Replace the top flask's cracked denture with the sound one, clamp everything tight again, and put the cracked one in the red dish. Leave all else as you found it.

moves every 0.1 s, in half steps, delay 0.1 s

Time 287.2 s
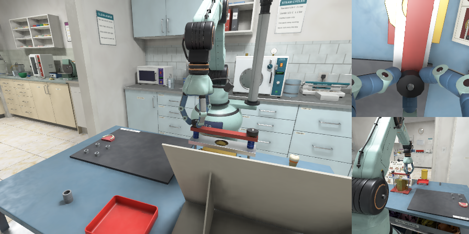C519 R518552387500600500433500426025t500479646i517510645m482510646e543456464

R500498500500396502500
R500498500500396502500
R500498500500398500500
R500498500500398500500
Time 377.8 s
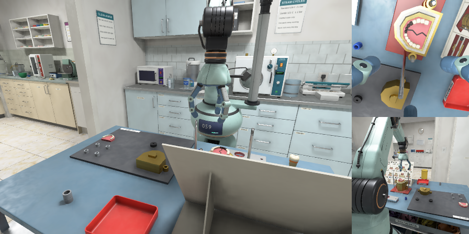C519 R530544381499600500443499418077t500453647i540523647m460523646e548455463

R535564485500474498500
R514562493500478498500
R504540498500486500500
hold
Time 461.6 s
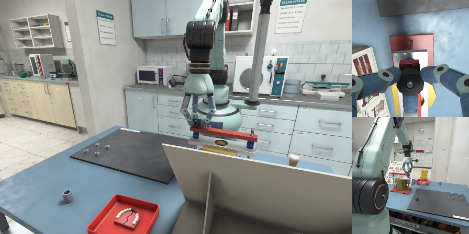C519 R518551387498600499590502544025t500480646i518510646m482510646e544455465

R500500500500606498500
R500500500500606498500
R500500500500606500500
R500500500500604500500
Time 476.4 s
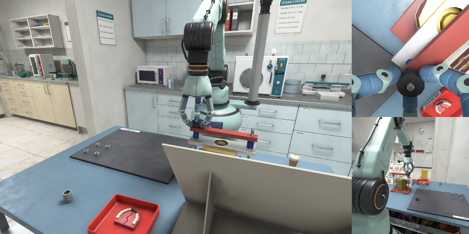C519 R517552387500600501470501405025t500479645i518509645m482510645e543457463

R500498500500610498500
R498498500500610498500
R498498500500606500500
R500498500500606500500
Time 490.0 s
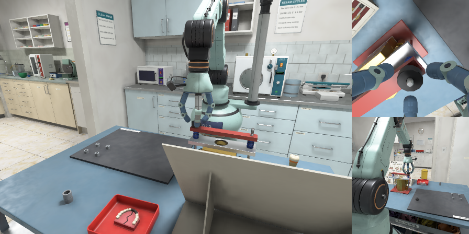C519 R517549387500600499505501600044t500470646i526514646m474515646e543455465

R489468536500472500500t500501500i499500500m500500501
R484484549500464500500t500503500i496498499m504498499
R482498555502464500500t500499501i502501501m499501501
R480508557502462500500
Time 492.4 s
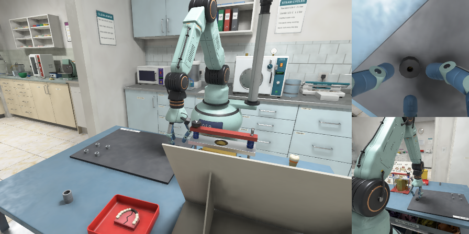C519 R502589430500600500400500506043t500470647i525515647m474515647e531454472

hold
R500522500500500502500
R500542500
R500544498
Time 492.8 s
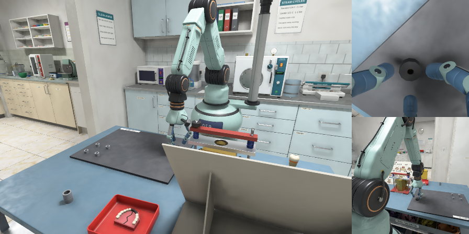C519 R502592430499600500400499506043t500470647i525515647m474515647e531455471

R498534500
R500518500
R500506500500498500500
hold
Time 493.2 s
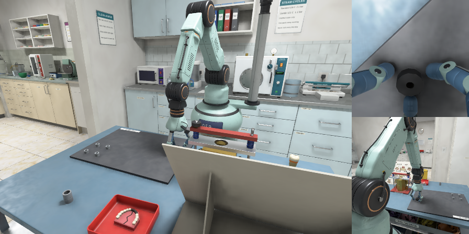C519 R502598430499600500400499506043t500470647i525515647m474515647e528460467

hold
Rt500506500i495497500m505497500
Rt500511500
Rt500505500i495497500m505497500
Rt500505500i495497500m505497500
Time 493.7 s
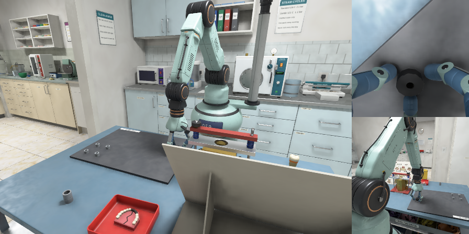C519 R502598430499600500400499505035t500475647i522513647m477513647e528460467

Rt500502499i498499499m502499499
Rt500508497i492495496m508495496
Rt500512495i486492493m514492493
Rt500514494i482490491m517490491
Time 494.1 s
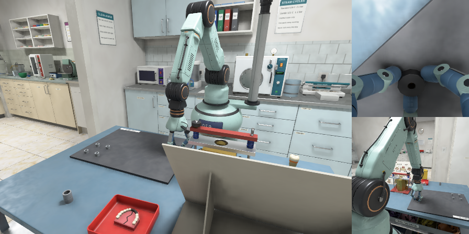C519 R502598430499600500400499505026t500480646i519511646m481511646e528460467

Ri483490491
hold
hold
R502482500500498500500m516492492
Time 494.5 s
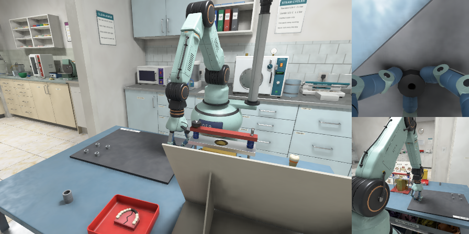C519 R502598430499600500400499505025t500481646i518511646m482510646e528460467

R506466496500492500500
R520458489500480500500
R537456479500470500500
R543456474500464500500
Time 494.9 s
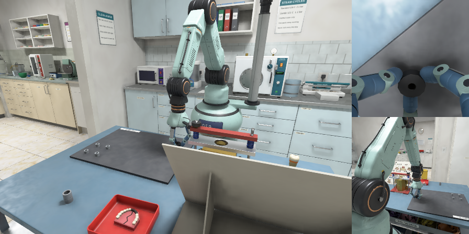C519 R505591428499600500400499495025t500481646i518511646m482510646e533455470

R545458470500462500500
R545460466502464500500
R546460464502464500500
R544462464500464500500
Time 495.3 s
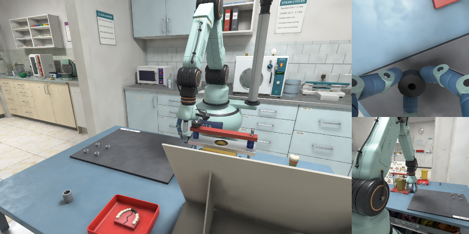C519 R514582422499600500405499470025t500481646i518511646m482510646e539451472

R544462464500462498500
R544462462500462498500
R542460460500464500500
R542462460500464500500
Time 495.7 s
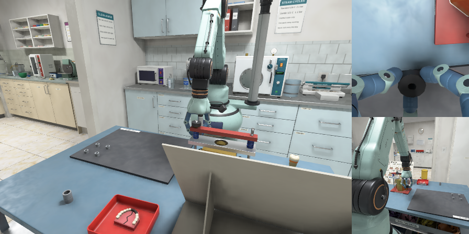C519 R524574414499600500417499444025t500481646i518511646m482510646e545449473

R540464460500464498500
R538462458500464498500
R538462456500462500500
R538462456498462500500
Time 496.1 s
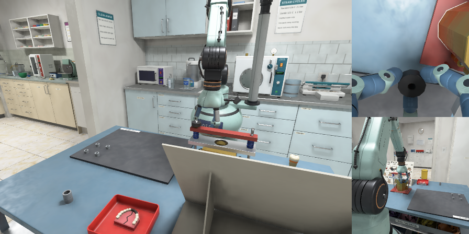C519 R533565405499600500436499423025t500481646i518511646m482510646e550448472

R536462455498464500500
R534462455500464500500
R534462453500462500500
R532462451500462500500
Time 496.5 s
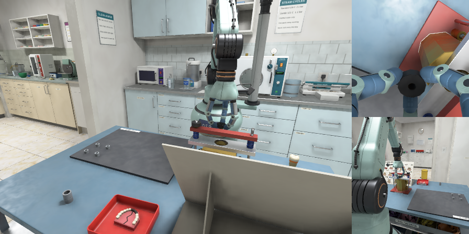C519 R541557395499600499461499408025t500481646i518511646m482510646e553449470

R532462451500464500500
R530462451500464498500t500513494m516493492
R528462449500462498500
R526464449500462500500
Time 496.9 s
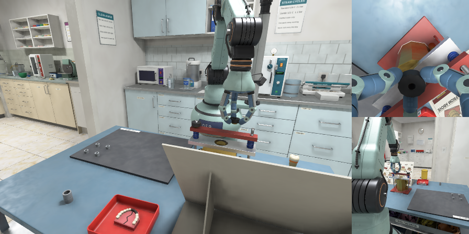C519 R548548384500600499488499401025t500481646i518511646m482511646e556452466

R526462449500464500500
R524464451500466500500
R520468455498470500500
R511482474498482500500
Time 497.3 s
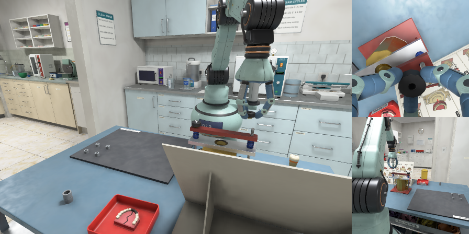C519 R554540373500600500517500401024t500481646i518511646m482511646e558458459

hold
R500500500
hold
R498504500
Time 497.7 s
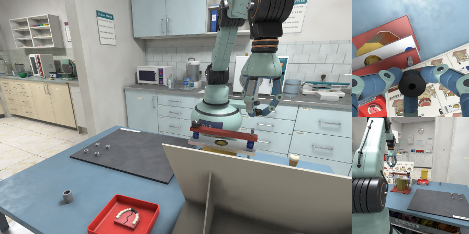C519 R556537370500600499525499403024t500481646i518511646m482511646e559460457

R498520500
R500536502
R500540502
R500534502i482491491
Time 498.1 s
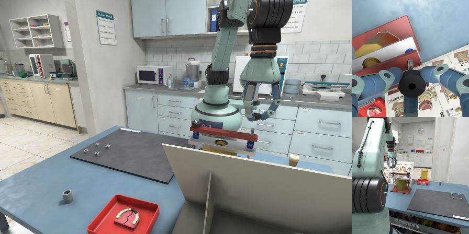C519 R556542370500600499524499403024t500481646i518511646m482511646e558461456

R500526500
R500524500
R500524500
R500524500
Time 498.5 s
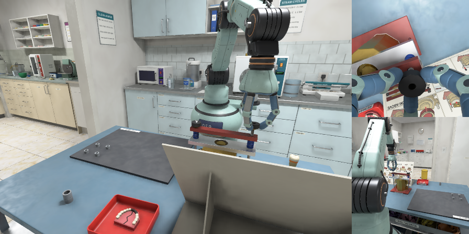C519 R556548370500600499524499403024t500482646i518511646m482511646e558462455

R500514500
R500504500500498500500t500510496i487493494m512494495
Rt500503498i495498498m504498498
Rt500501500i498498500m501499500
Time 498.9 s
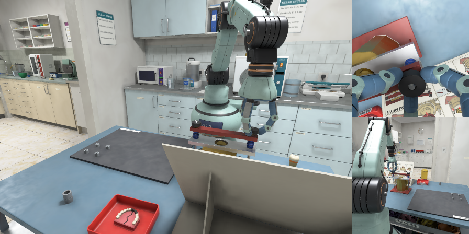C519 R555551370500600499525499403025t500481646i518511646m482511646e558462454

R500500498t500506497i491494496m509495496
R500498496t500512495i484490492m516491492
R500500496500498500500t500515493i482490490m518490490
Rm517491491
Rm517493492
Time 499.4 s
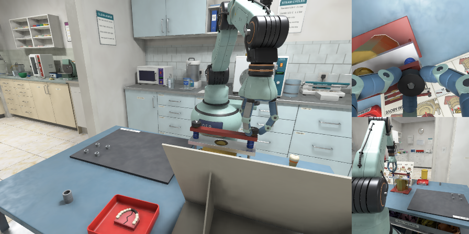C519 R556551370500600499526499403025t500480646i518510646m482509646e558463454

R500498498500508500500
R500498498500546500500
R500500498500584500500
R502500498500602500500
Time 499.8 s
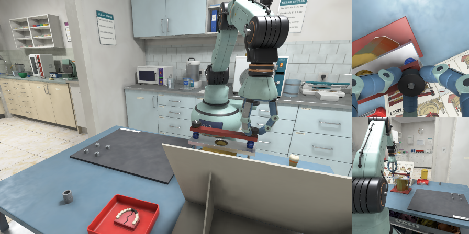C519 R555551370500600500512500401024t500480646i519510646m483510646e558463454

R500498496498604500500
R500498496498606500500
R500500496500604500500
R500500496500604500500
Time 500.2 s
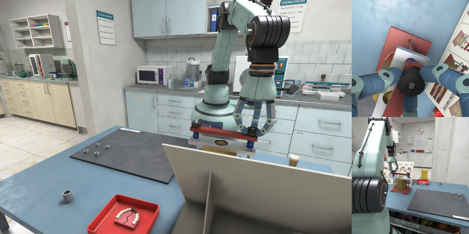C519 R556551370499600500439499421024t500480646i519510646m482510646e559463454

R498500496498604500500
R498500498498606500500
R498500498500606500500
R498500496500606500500
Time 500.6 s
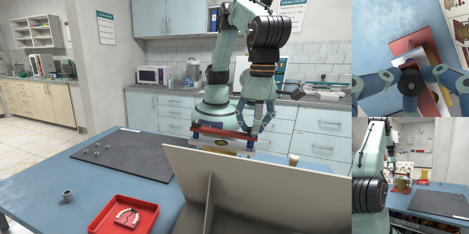C519 R556551370499600500400499497024t500480646i519510646m482510646e559463453

R498500498500606500500
R498500498500606500500
R496500498500606500500
R496500500500606500500
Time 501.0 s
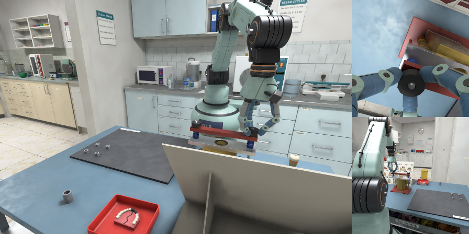C519 R556551369499600501422499562024t500481646i518510646m482510646e559464453

R498500500500598500500t500511496i487493494m513493494
R498500500500562500500t500504498i495498498m504498498
Rt500499500i501500500m499501500
Rt500497500i503502500m497502500
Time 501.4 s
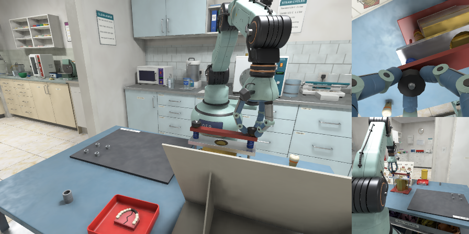C519 R556551369500600501476499597025t500480646i519510646m482510646e559464453

Rt500495500i504502500m496502500
Rt500491500i507505500m493504500
Rt500492500i505503500
Rt500495500m497502500
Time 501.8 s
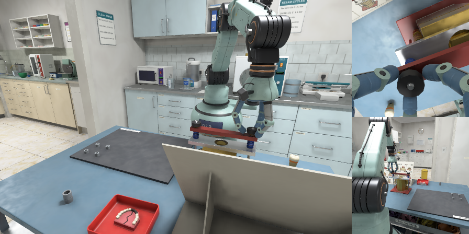C519 R556552369500600501477499597036t500475646i523513646m477513646e558464453

R500500500500482500500t500499500m499501500
R500500500500440500500
R500500500500406500500
R500500500500394500500
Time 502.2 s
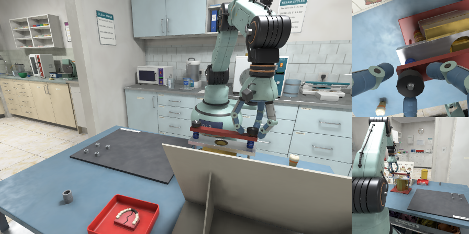C519 R556552369500600501457499590044t500470646i526515646m474515646e558464453

R500500500498394500500
R500498500498392500500
R500498500500390502500
R500500500500394502500
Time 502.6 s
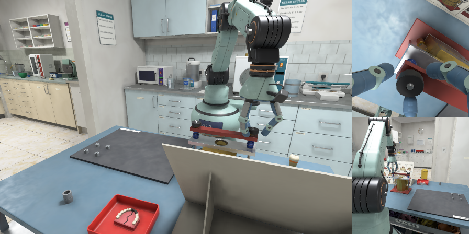C519 R556551369500600500405500530044t500470646i526515646m474515646e559464453

R500502500500392500500
R500500500500392500500
R500500500500392500500
R500500500500392502500
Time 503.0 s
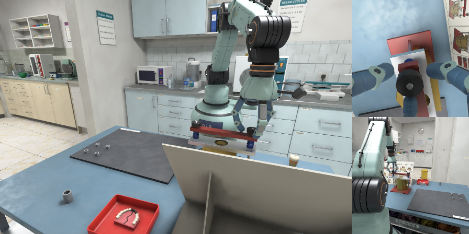C519 R556551369499600500413499451044t500470646i526515646m474515646e559463453

R500500500500394502500
R500500500500394500500
R500500500500392500500
R498500500500390500500
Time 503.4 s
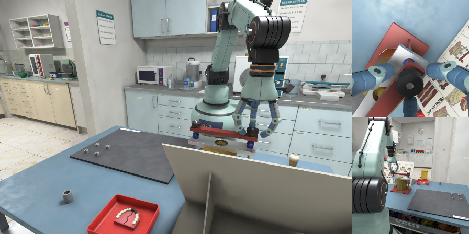C519 R556552369500600499476499403044t500470646i526515646m474515646e559463454

R500500500500392500500
R500500500500392502500
R500500500500392502500
R500500500500392500500
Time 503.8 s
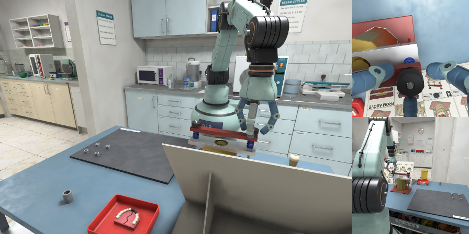C519 R556552369500600499556499417044t500470646i526515646m474515646e558463454

R500500500500394500500
R500500500500392502500
R500500500500394502500
R500500500500394500500
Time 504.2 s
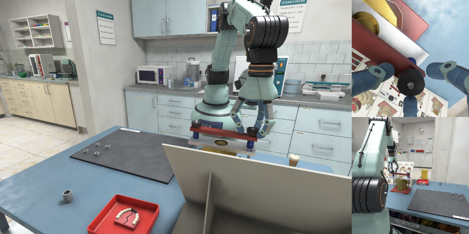C519 R556551369501600500599499485044t500470646i526515646m474515646e558463453

R500500500500392500500
R500500500500392502500
R500500500500392502500t500509500i492496500m508496500
R500500500500390500500t500502499i497499499m503498499
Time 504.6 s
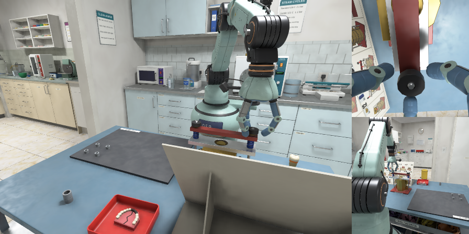C519 R556551369501600501579499562044t500470646i526515646m474515646e558464453

R500500500500408500500t500502500i498499500m501499500
R500500500500450500500t500504500i496498500m504498500
Rt500504501i497498501m503498501
Rt500504500i496498500m504498500
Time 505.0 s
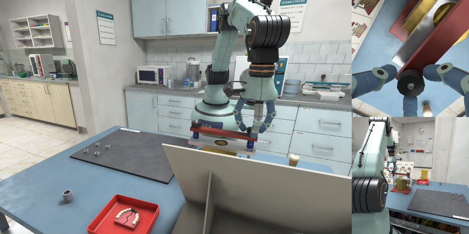C519 R556551369500600501527499596035t500475646i522513646m478513646e558464453

R500500500500518500500t500501500i499499500m501499500
R500500500500560500500t500506497i492495496m508496496
R500500500500594500500t500511495i486492493m514492493
R500500500500606500500t500513494i484491491m516489491
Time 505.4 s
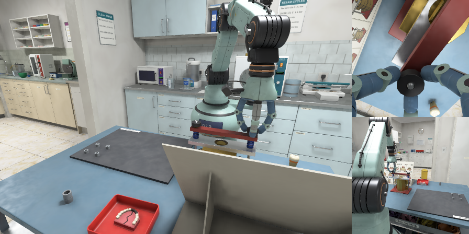C519 R556551369501600501546499589028t500479646i519511646m481512647e558464453

R500500500500608500500i484492491
R500498500500610498500i484492492
R500498500500610498500
R500498500500608500500
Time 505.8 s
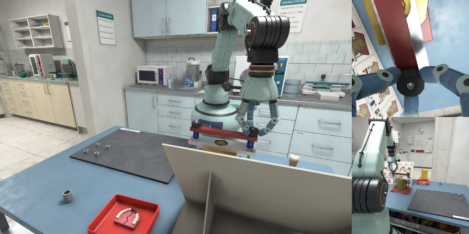C519 R556552369501600500596499527025t500480646i518510645m482511646e558464453

R500498500500610500500
R500498500500608500500
R500498500500608498500
R500498500500608498500
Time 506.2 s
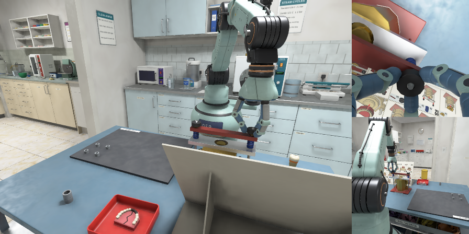C519 R556552369500600499585499447025t500480646i518510646m482511646e558463454

R500498500500610500500
R500500500500610500500
R500500500500608498500
R500498500500608498500
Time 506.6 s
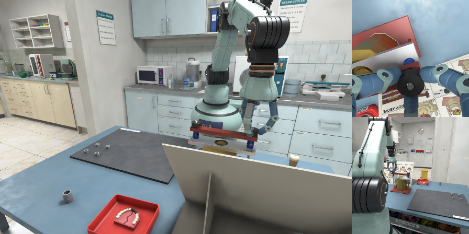C519 R556552369500600499519499402025t500480646i518510646m482511646e558463454

R500498500500610500500m514488492
R500500500500608500500
R500500500500606500500
R500498500500606500500
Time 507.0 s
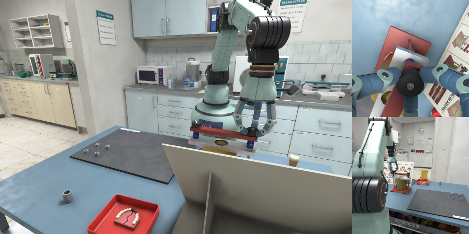C519 R556552370499600500440499420025t500480646i518510646m482511646e559463453

R500498500500610500500
R500500500498608500500
R500500500498608500500
R500498500500608498500
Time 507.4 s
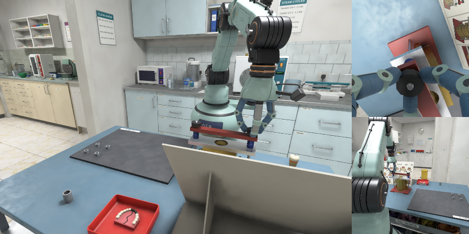C519 R556552370499600500401499489025t500479646i517510645m482510646e559463453

R500500500500610498500
R500500500500606500500
R500498500500608500500
R500500500500608500500
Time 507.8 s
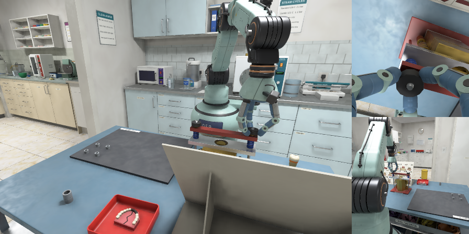C519 R556552370500600501425499566025t500480646i517510646m482510646e559464453

R500500500500592500500t500508497i491495496m509493495
R500498498500550500500t500501499i498499499m502499499
Rt500498500i501501500m499501500
R500500500t500496500i503502500m497501500
